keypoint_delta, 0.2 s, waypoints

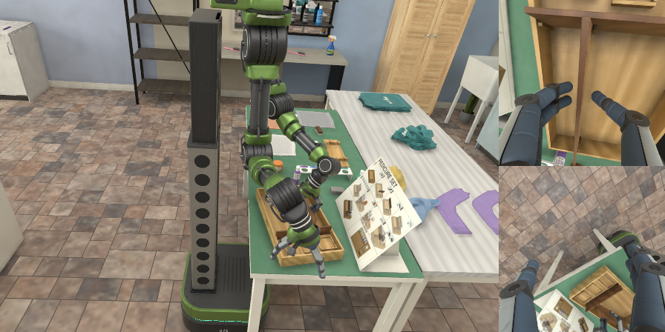R 193 790 689, 0 100 0, -89 0 46, 126, tips 0 -75 146, 12 74 147, -12 74 147. L 310 964 1132, 9 99 8, -97 11 -20, 28, tips 0 23 146, 12 -22 147, -12 -22 147. Base. Camera 1866, 4 56 83, 100 -7 0

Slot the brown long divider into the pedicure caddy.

R500500500 L503494485501500479509499481t500500500i500500500m500499500 B500500500
